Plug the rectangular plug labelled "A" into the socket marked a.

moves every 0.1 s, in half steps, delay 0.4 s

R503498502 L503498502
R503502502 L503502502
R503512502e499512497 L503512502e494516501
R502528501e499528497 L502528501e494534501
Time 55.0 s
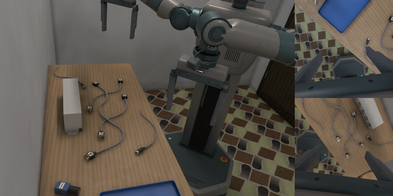C533 R480596512500600500408500540128e462542594 L547610397500600500408500540128e631556410

R502546501e499544497 L502546501e494550501
R502560501e498556496 L502560501e496560500
R503562502e498560496 L502564501e498562499
R503558502e498558496 L504558500e497560501
R503552502e499554497 L504552500e497556501
R503550502e499552497 L503550502e496554502
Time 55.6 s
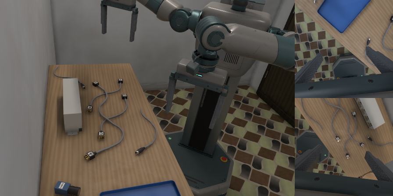C533 R480602512500600500409500540128e461549594 L547617397500600500408500540128e631562410

R503550502e499550497 L503550502e494554501
R502550501e499550497 L502550501e494554501
R503550499e499550497 L502550501e494554501
R503550499e499550497 L502552501e494556501
R504548500e499550497 L503550502e496554502
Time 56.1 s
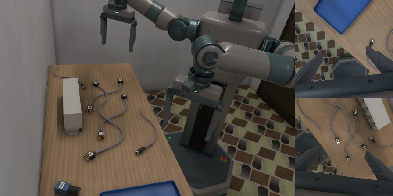C533 R480613512500600500409500540128e461561594 L547628397500600500408500540128e631574409

R503544502e501548498 L503546502e496552502
R503536502e504542498 L503536502e495546504
R502522501 Le493532503
L502508501
hold
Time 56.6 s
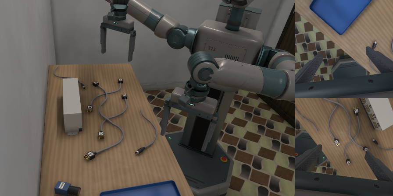C533 R480625512500600500409500540128e461571593 L547640397500600500408500540128e631585410

R503500502
hold
hold
hold
R501504487499502502497
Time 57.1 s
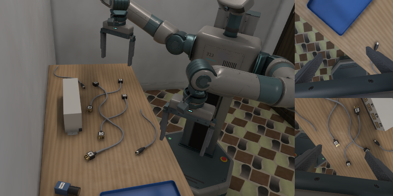C533 R480628512500600500409500540128e462575593 L547642397500600500408500540128e630588410

R501510469496504502490
R497522438494508506500
R495532411490510508492
R493540389487512509500
R493546377485514509492
R492548371485514509500
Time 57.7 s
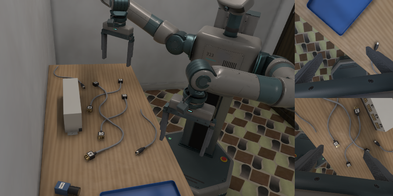C533 R479629509500600499409500542118e462571591 L547643397500600500408500540128e630589410

R492550369485514509492
R490548368484514511500
R490548368482514510492
R490548368482514510500
R492548369482516510491
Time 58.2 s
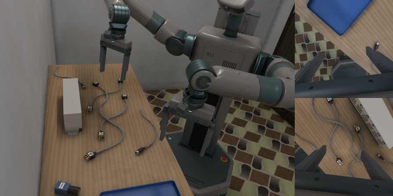C533 R477638486493599493413498550094e464558570 L547643397500600500408500540128e630588410

R493548367484516511500
R493548367484514511492e508522372
R490548368484514511500e503540376
R490548368482514510492e495560385
R490548368482516510500e506554383
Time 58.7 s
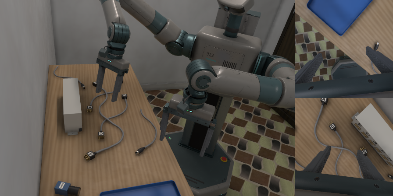C533 R474649459485598484419497559077e467552544 L547643397500600500408500540128e630588410

R490546370482516510494e519548381
R492544376485514509500e521552390
R492538386485512509497e518558402
R493530410488510507500e514552423
R493520436491508506500e512536444
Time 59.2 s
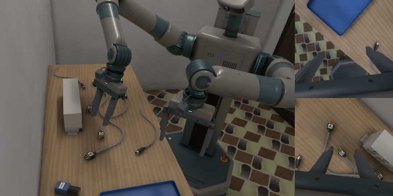C533 R472659432476594477426498568055e469561520 L547643397500600500408500540128e630588410

R497510465
L503498502
hold
hold
hold
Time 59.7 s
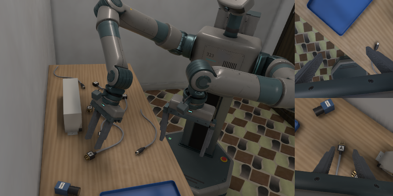C533 R470667412469591473432499573052e472569505 L547643397500600500408500540128e630588410

hold
hold
R503494502
hold
R503494502
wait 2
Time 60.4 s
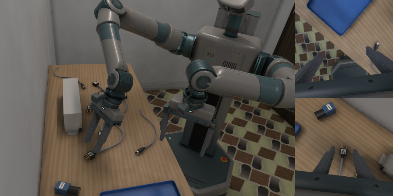C533 R470667411469591472432500574052e472569505 L547643397500600500408500540128e631588410

hold
R502510501
R502524501
R502542501500502500500
R502552501e497534479
R503550499498504499500e496538481
R502542501e495534485
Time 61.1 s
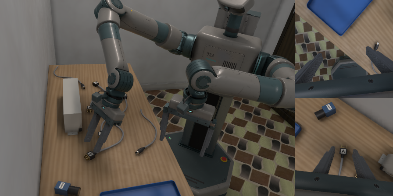C533 R470668411469591472432500574052e472569504 L547643397500600500408500540128e631588410

R502524501e498522489
Re498514492
hold
R502498501499500502460
R502498501499500502460
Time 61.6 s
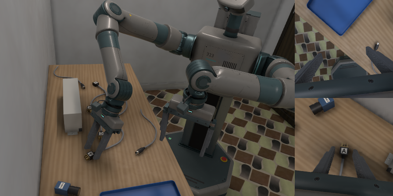C533 R470677410469591472434500575052e471575502 L547643397500600500408500540128e630589410

R502498501500500500469
hold
hold
hold
R508482503
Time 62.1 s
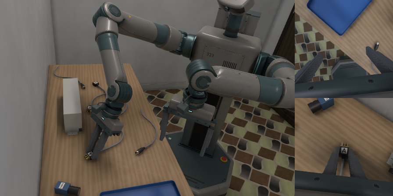C533 R470678411468590472434500575025e471575502 L547643397500600500408500540128e631588410

R514462504
R523430508499502502500
R530406512499504502500e512458515
R534396522500508500500e512452522
R528400537502510501500e508452531
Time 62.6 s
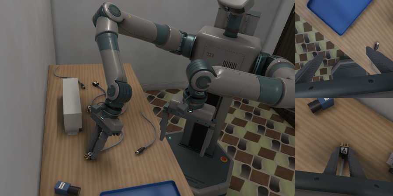C533 R470678411469591472434500575025e471574502 L547643397500600500408500540128e631588410

R510432570503514499500
R490468605502518501500
R474498633501524498500
R469510644500524500500e456500598
R466514649501526498500e454510601
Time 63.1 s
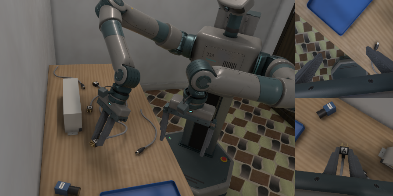C533 R475659415467590473437500578025e473564509 L547643397500600500408500540128e630589410

R466514649502526501500e455518604
R466514647503526499500e460520607
R465516647503524499500e462526611
R466516642503524499500e465534613
R467516633502524501500
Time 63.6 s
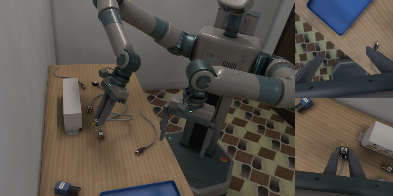C533 R469659445463590478452501588025e464563531 L547643397500600500408500540128e630588410

R461520601502520501500
R455524564502516501500
R454526527502510501500
R460524507502508501500
R474514500
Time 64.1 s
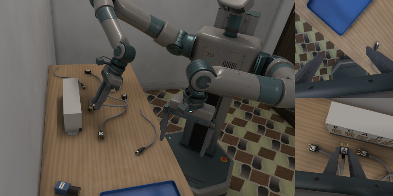C533 R463663470460590484466501594025e457570555 L547643397500600500408500540128e631589410

R488506500
hold
hold
hold
R497496498
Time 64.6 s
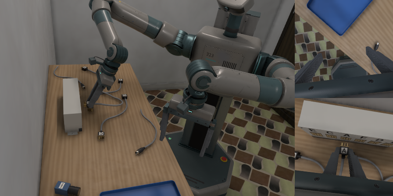C533 R454668475459591488472500596025e455574558 L547643396500600500408500540128e631589410

R491496496
R489496495
R488498497
R491498496
R492498497
R492496497499498502500
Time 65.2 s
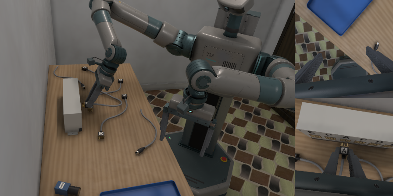C533 R453668475459591488472500596025e455574558 L547643397500600500408500540128e631589410

R491498496
R491498496
R492498497499500502500
hold
hold
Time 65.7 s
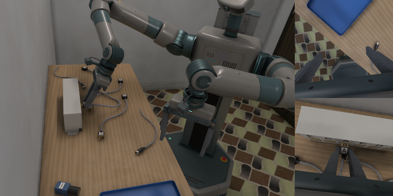C533 R451668475459591488472500596025e455574558 L547643397500600500408500540128e631589410

R489498495
R484498495498500503500
R478498493
R475500491498500506500
R473500490
R477500492
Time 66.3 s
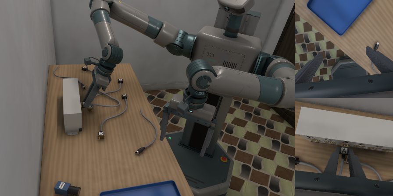C533 R451668474460591488472500596025e455574558 L548643397500600500408500540128e630589410

hold
L500500500
R486500496497500505500
R494498498498500503500
R500498500
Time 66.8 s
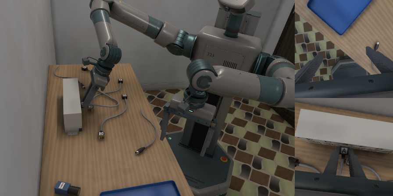C533 R449668474460591488472500596025e455575558 L548643397500600500408500540128e630589410

R504498500499500502500
R506498502
hold
R504498500
L503496502
hold
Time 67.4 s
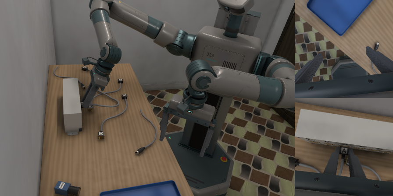C533 R449668474460591488472500596025e455574558 L547643397500600500408500540128e630589410

R506498502 L503498502
R504498500500500500525 L502498501
hold
hold
hold
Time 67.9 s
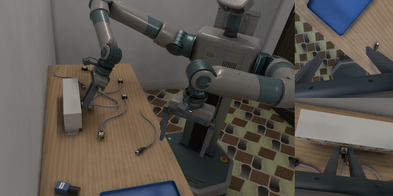C533 R449668474459591488472500596025e455574558 L547643397500600500408500540128e631589410

R505490503 L503498502
R513476506
R525450509500500500505e504488512
R537422512
R548402514500500500507
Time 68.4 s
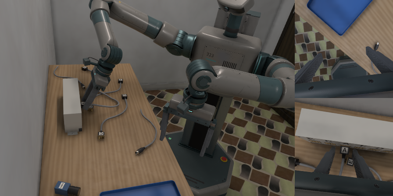C533 R450668474460591488472500596050e455574558 L547643397500600500408500540128e631589410

R551394516
R548402514
R539424513
R525450509
R514474504500500500500
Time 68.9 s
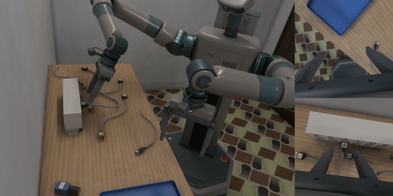C533 R457653476460591487472501596059e457568562 L547643397500600500408500540128e631589410

hold
hold
R503496502 L502498501
hold
hold
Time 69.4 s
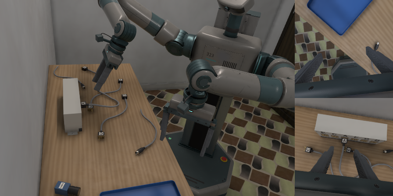C533 R462643477460591487472501596059e460563564 L547643397500600500408500540128e631589410

hold
hold
hold
hold
hold
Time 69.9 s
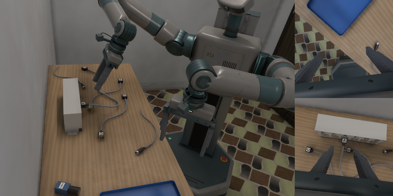C533 R462643478460591487472501596059e460563564 L547643397500600500408500540128e631589410

hold
hold
hold
hold
hold
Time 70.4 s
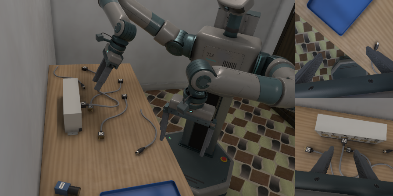C533 R462643478460591487472501596059e460563564 L547643397500600500408500540128e631589410

done
